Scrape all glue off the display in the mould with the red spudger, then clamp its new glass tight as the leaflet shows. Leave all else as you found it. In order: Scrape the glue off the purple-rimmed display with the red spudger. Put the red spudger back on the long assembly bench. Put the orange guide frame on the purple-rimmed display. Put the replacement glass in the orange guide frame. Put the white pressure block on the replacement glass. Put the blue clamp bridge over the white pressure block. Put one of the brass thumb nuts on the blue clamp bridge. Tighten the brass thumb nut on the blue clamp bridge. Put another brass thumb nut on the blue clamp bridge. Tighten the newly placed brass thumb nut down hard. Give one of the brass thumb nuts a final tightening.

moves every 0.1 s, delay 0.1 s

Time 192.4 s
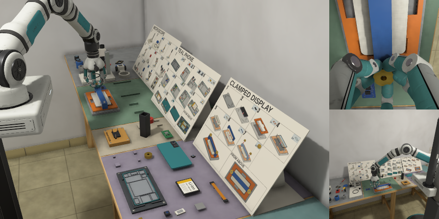C527 R409671655500600500419500559021t500483645i514491645m515510645r493519645l481493646e393551569

Rt500499500m501500500r501500500l500502500
Ri500501500r500501500l500501500
Rt500500499i500501499m499501499r499500499l500501499
Rt500500499i500501499m499501499l499501499
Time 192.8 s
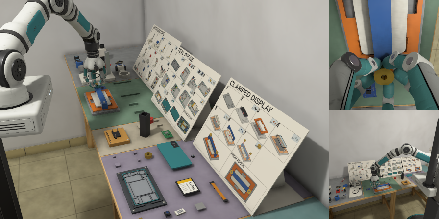C527 R409671655500600500420500560026t500480646i516488646m518511646r493521646l480494647e393551569

Rt500496499i504500499m501505499r496503499l495499499
Rt500492500i510501500m502510500r492505501l492497500
Rt500491500i512501501m500512501r491503501l494497501
Rt500495501i508502502m499508502r494500502l497498501
R501497498m498504502r497499501
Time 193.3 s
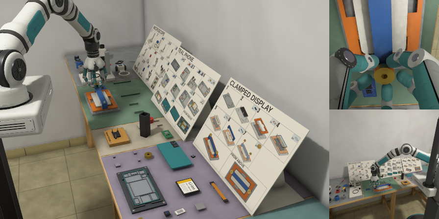C527 R409671655500600500420500560039t500473646i524489645m519519645r487524646l473492646e393552569

R501492498m498501501
R501487498
R501482499
R501480499
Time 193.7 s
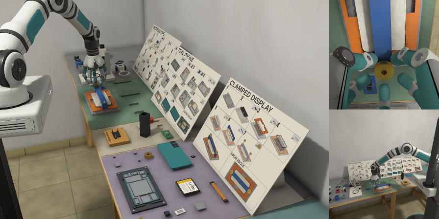C527 R409668655500600500420500560041t500471646i528491647m517523647r484524647l473491647e393549568

R501480499
R501485498
hold
hold
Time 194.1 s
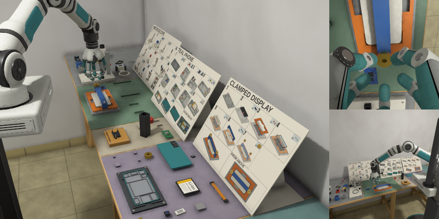C527 R409659655500600500420500560041t500471646i527491647m517523647r484524647l473491647e393545566

hold
hold
R506499488501499500500
R513497475503498499500
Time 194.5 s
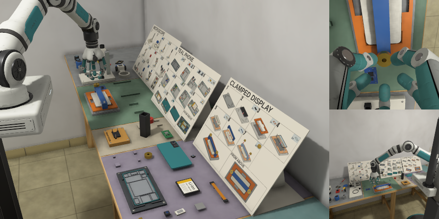C527 R409659655500600500420500560041t500471646i527491647m517523647r484524647l473491647e393545566

R520494462504497499500
R524493453504496498500
R527493448504496498500
R528494446504496498500
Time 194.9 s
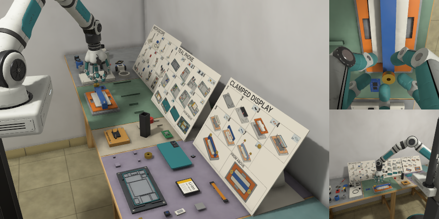C527 R417657640502600505417499556041t500471646i527491647m517523647r484524647l473491647e395532556

R529495445504496497500
R530496444504497497500
R530498444504498497500
R530499445503498496500
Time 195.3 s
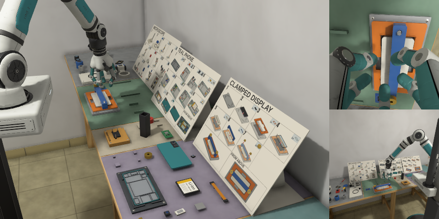C527 R430654616506599513414498551041t500471646i527491647m517523647r484524647l473491647e399520540

R529500446503499495500
R529501446503500495500
R530501445502501494500
R531501445501502494500
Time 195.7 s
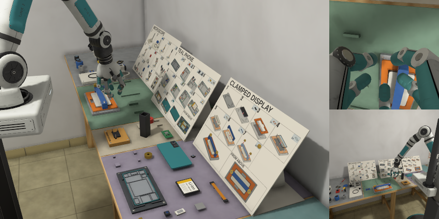C527 R443654592512597519413501550041t500471646i527491647m517523647r484524647l473491647e401513526

R531502445501503494500
R531502444501503493500
R531502442500504493500
R531502445499504494500
